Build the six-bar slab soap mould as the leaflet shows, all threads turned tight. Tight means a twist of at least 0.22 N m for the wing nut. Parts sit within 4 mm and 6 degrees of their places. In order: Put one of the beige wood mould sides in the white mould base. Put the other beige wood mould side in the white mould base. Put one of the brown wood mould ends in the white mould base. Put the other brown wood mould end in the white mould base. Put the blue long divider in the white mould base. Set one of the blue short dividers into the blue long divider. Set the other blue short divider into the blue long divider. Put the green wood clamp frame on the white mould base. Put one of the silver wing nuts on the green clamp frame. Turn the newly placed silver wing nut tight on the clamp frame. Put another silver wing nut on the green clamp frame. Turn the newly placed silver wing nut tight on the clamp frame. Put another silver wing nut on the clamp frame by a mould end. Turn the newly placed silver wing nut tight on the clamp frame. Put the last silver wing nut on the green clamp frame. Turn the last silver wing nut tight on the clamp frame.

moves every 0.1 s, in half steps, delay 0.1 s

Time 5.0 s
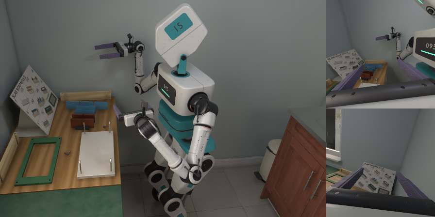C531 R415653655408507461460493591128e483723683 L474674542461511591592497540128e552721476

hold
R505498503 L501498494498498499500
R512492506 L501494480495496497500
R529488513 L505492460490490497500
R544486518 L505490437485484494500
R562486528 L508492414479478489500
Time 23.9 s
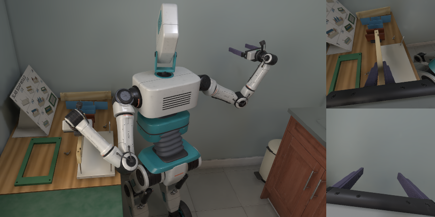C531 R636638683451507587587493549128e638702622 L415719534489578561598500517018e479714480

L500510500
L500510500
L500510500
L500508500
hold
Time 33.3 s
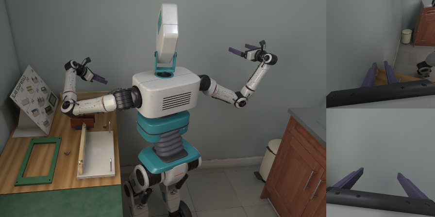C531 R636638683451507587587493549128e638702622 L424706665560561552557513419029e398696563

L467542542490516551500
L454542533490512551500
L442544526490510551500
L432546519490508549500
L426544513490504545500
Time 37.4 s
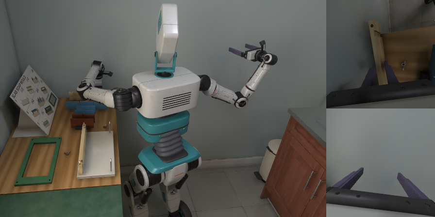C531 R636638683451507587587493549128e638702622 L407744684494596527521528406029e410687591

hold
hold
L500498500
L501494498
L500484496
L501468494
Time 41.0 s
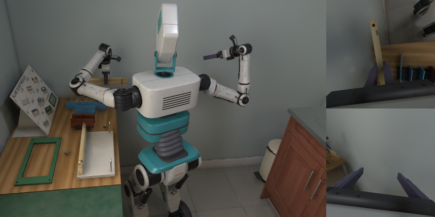C531 R595656682444545569577497564128e640698620 L424709666494596527520528406018e403676584

R463594494480488487500e499514463
R475582496484490487500
R486560497489494490500
R493540496492496494500
R496520498
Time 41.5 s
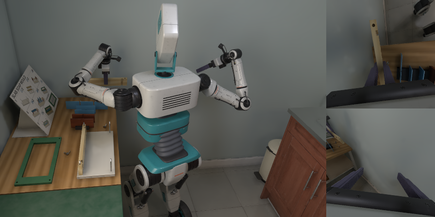C531 R586680681445563554570500572128e640702611 L424709666494596527520528406018e403676584

R500506500
hold
hold
hold
B498500506
B495500516
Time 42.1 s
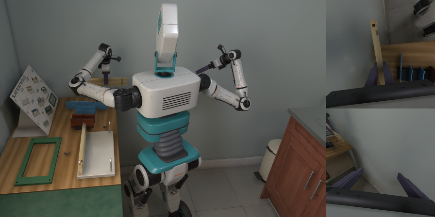C531 R585681681445564553569500572128e640702611 L424709666494596527520528406018e403676584

B492500528
R498498499 L497498496 B489500539
L497498496500498500500 B486499549
R498500499 B483499558
B481499565
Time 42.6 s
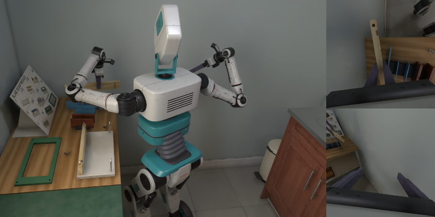C531 R571681684438564545559500581128e636702620 L413709646490596526534528410018e404676565

B480499571
L498500499 B479498575
R500500500 B478498577
L501498498 B478498577
B478499576
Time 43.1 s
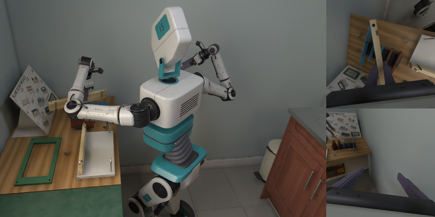C531 R543681683428564526534500594128e624702639 L401709603483596522557528423018e414676524

B479499574
B480499569
B482499562
B485499554
L501500503 B488499545
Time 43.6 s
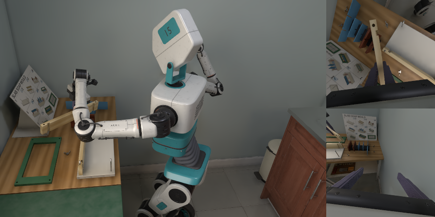C531 R520681675424564508511500599128e606702654 L401709564478596518574528439018e435676486

B490499534
R502500501 B493500523
R504500502 L499498502 B497500512
L498498504 B499500508
B500500516
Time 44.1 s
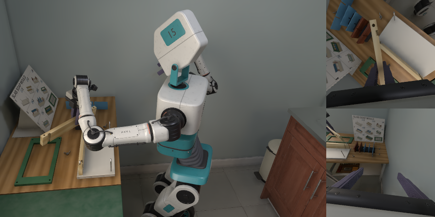C531 R509681670423564499499500600128e598702659 L405709546476596515581528448018e447676473

L501498498 B500500532
B500500547
L500500496 B500500559
R498500499 B500500566
L501498498 B500500569
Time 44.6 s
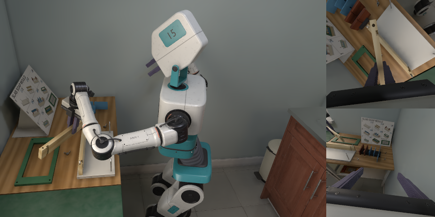C531 R493681664424564489485500599128e582702664 L406709526475596511587528459018e458676460

B500500567
B500500561
B500500550
B500500537
L499500502 B500500522
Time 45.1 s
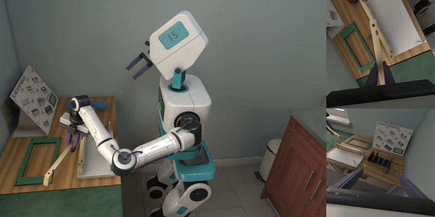C531 R464681645430564470461500592128e552702668 L415709490473596505594528482018e480676440

hold
R503500504 L500498504
hold
hold
hold
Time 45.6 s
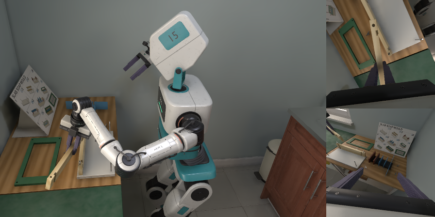C531 R462681644430564469459500591128e548702668 L416709488473596504595528484018e484675438

L500486500e498480499
L500470500e499466497
L500448500e498454499
L502430501500498500500e498438504
L507420504500494500500e503422504
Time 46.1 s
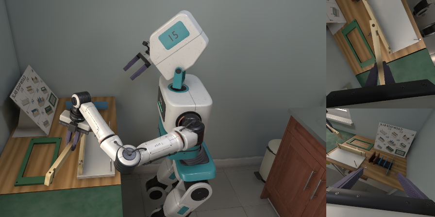C531 R462681644430564469459500591128e548702668 L416701488473596504595528485018e484669438

L512422504498486499500e505420507
L520434506499476497500e506432510
L525452508501468498500e505442512
L529466513501460498500e507446513
L535474516499456497500e511442513
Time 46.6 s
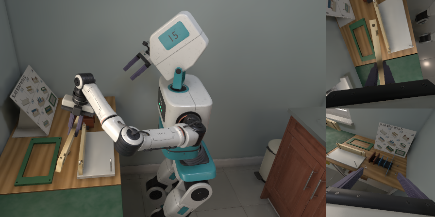C531 R462681644430564469459500591128e548702668 L420684489474596498596526505018e485650440

L536480517500454496500e514440516
L536482517502454496500e516442517
L536482517502454496500e514448521
L537482519502454496500e512452524
L538482522502454496500e511456526
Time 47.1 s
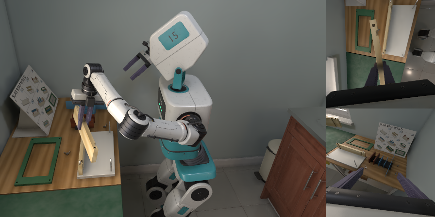C531 R462681644430564469459500591128e548702668 L429679494479597490587523543018e488635444

L538484522502454496500e513456527
L538486522502454496500e513456527
L537488524502454496500e510466525
L536490526504454497500e506478523
L535492527504454497500e502484521
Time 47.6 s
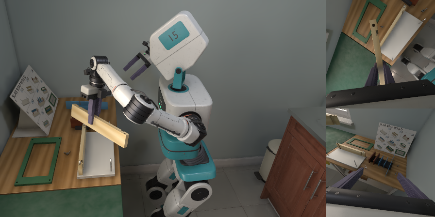C531 R462681644430564469459500591128e548702668 L441675500488598484557520579018e492624451

L535492527504454497500e502484521
L535496529504454497500
L534498531503454499500
L533500533503454499500
L530504533504454500500
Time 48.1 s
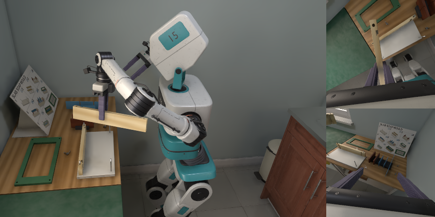C531 R462681644430564469459500591128e548702668 L450674509497599484518516597018e493620456

L527506530504456500500
L518504518503472499500
hold
hold
hold
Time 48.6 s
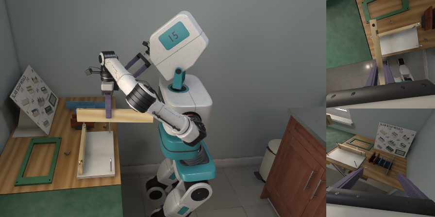C531 R462681644430564469459500591128e548702668 L455676514500599486492514599018e493618459

L511504514503480499500
L521512529503460499500
L523518534503454499500
L519522532504454502500
L514528530504454502500e505490512
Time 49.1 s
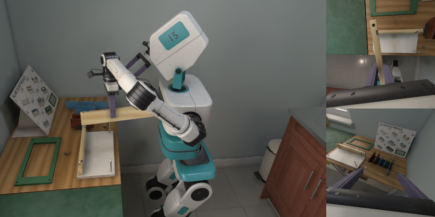C531 R462681644430564469459500591128e548702668 L458679519504599489465511593018e493617461

L510530528504454500500
L505534525504454502500
L501536523504454502500
L499536520504454502500
L494538515504454502500
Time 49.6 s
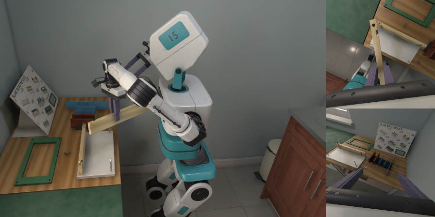C531 R462681644430564469459500591128e548702668 L460687526505600494431508572018e494615465

L491538513503454504500
L490540511501454503500
L486540509501454503500
L486540506503454504500
L485538503502454505500
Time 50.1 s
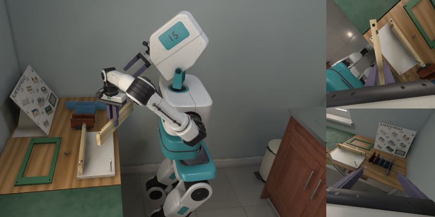C531 R462681644430564469459500591128e548702668 L457699530504600498405505531018e492616468

L485538503500454504500
L483538502501456503500
L484538501501460503500
L487536500501470503500
L491532500501478503500
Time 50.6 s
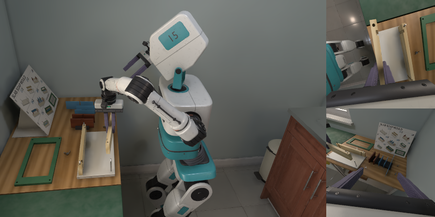C531 R462681644430564469459500591128e548702668 L453710530501600500400501491018e491616471

L496526500499488502500
L498518499499494502500
L500510500
L500504500
hold
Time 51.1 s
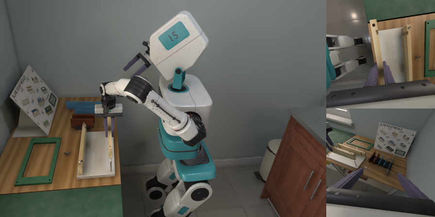C531 R462681644430564469459500591128e548702668 L452716530500600500402500482018e490617473

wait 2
L500502500
L500506500
L500508500
L500508500
L500510500
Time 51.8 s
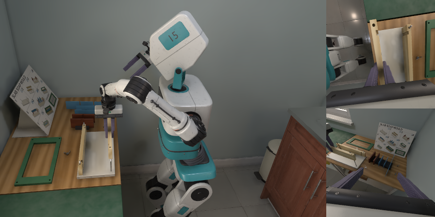C531 R462681644430564469459500591128e548702668 L452717530500600500402500482018e489618474

L500510500
L500508500502502501500
L500508500
L500510500
L500512500
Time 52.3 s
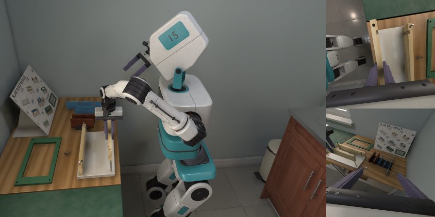C531 R462681644430564469459500591128e548702668 L452720530500600500401500483018e489618474

L500512500
L500498500500500500500
L500496500502500501500
L499496497502500501500
hold
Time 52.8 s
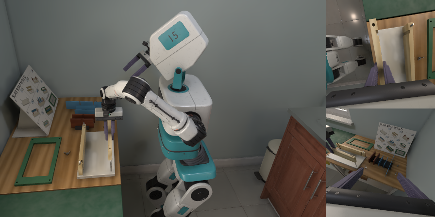C531 R462681644430564469459500591128e548702668 L452721530499600499401499483018e488619474

hold
hold
L500498500502498501500
L500496500504498502500
L500494500505500503500
L500494500
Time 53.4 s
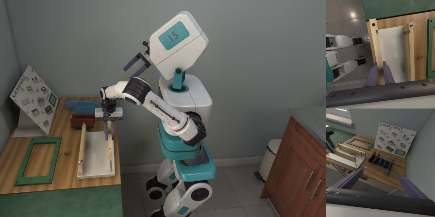C531 R462681644430564469459500591128e548702668 L452721530499600501402499483018e489619473

L500494500504498500500
L500492500
L500488500
L501488503
hold
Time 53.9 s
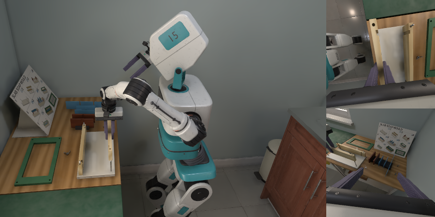C531 R462681644430564469459500591128e548702668 L452719530498600504402499482018e489618471

L500500500
hold
hold
hold
L499502502502502501500
L500504504
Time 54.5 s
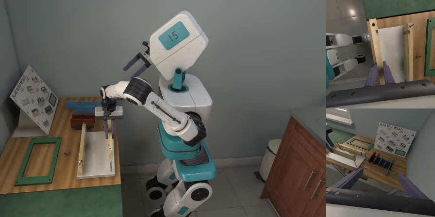C531 R462681644430564469459500591128e548702668 L452718530498600503402499482018e490618471

hold
hold
L500500500
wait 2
L500502500
L500508500
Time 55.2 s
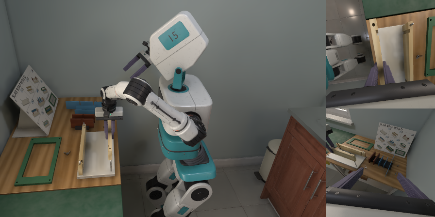C531 R462681644430564469459500591128e548702668 L452719531498600504401499483018e489618471

L500510500
L499510502500500500500
L499510502
L500512500
L500510500
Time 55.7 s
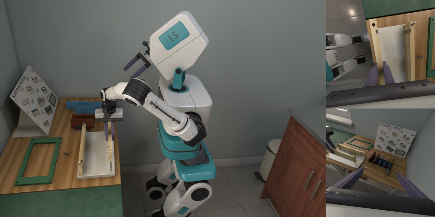C531 R462681644430564469459500591128e548702668 L452722530498600503402499483018e488619472

L499510502
L499510502
L500498500
hold
hold
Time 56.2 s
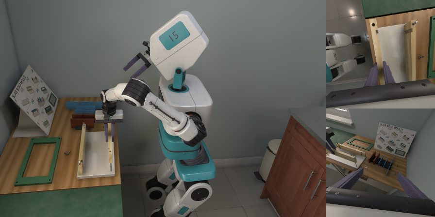C531 R462681644430564469459500591128e548702668 L452724530498600504402499483018e488620472

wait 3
L497500501
hold
L498500499
hold
L501500498
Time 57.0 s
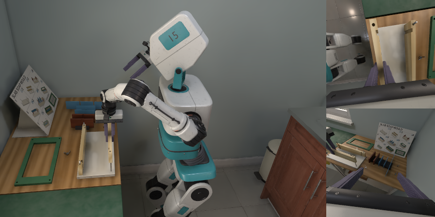C531 R462681644430564469459500591128e548702668 L452724530499600504402499483018e488620472

hold
L502500501
L501500503
L500500504
L498500504
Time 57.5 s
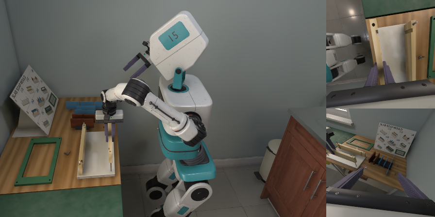C531 R462681644430564469459500591128e548702668 L452724530498600503402499483018e488619472

hold
L496498503
L497498501
hold
hold
L499498502
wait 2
L499500502
L499504502
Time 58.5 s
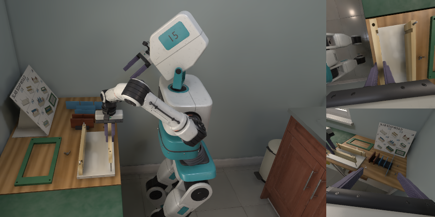C531 R462681644430564469459500591128e548702668 L452724530499600503402499483018e488620473

L497508501
L496510503502500501500
L496508503
hold
L499498502
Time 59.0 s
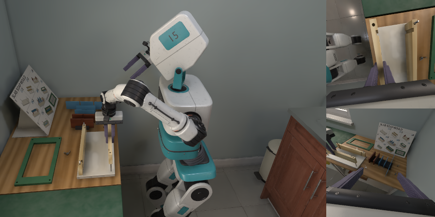C531 R462681644430564469459500591128e548702668 L452726530499600504402500483018e487621473

hold
hold
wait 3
L495498502
L495500502
L496500500
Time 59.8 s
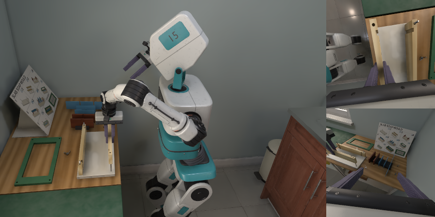C531 R462681644430564469459500591128e548702668 L452726530499600504402500483018e487620473

hold
L498500499
L500500500
L501500503
L500498504
hold
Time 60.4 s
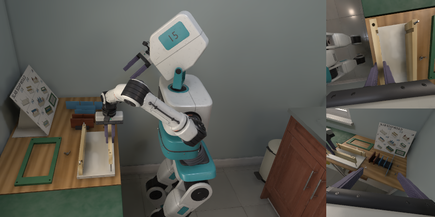C531 R462681643430564469459500591128e548702668 L452726530498600504402499483018e487620473

L497498505
L495498504
hold
L495498502
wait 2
L496498503
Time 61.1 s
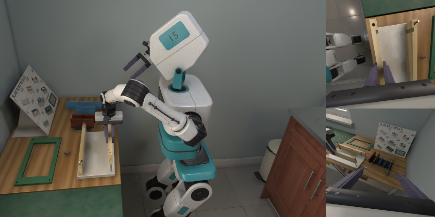C531 R462681644430564469459500591128e548702668 L452726530499600504402500483018e487621473

hold
hold
L496500503501500503500
hold
L495502504
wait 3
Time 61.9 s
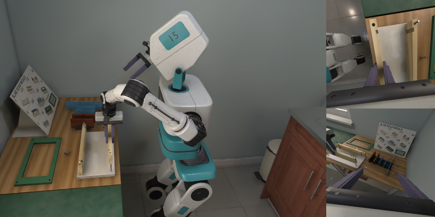C531 R462681643430564469459500591128e548702668 L452726530499600503402499483018e487621473

L495508504
L495518504
L496528503
L496534503503500504500
L495536502
L495536502
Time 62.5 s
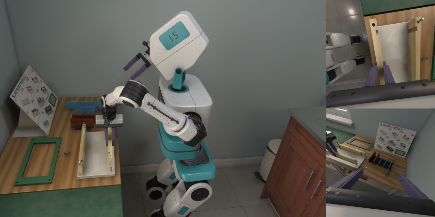C531 R462681644430564469459500591128e548702668 L452730530498600504402499483018e485622474

L495536502
L495532502
L495522502
L495516502501500503516
hold
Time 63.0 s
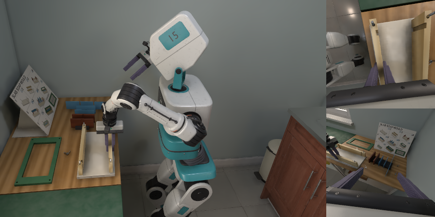C531 R462681644430564469459500591128e548702668 L452740530498600504402499483018e483626476

hold
L495506502
hold
hold
hold
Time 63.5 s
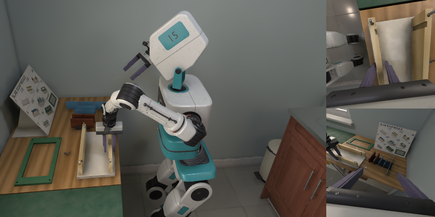C531 R462681644430564469459500591128e548702668 L451741531497600504402498483034e482627477

hold
R500500500500500500460 L500492500
R500500500500500500460 L500480500
R500500500500500500460 L500462500
L501444498
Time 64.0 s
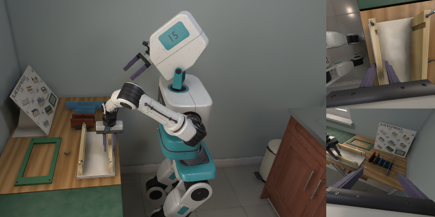C531 R462681644430564469459500591128e548702668 L451739531497600504402498483034e483625476

L503422499
R500500500500500500460 L503406499
R500500500500500500460 L502396496
R500500500500500500460 L505392491
R500500500500500500460 L513400475
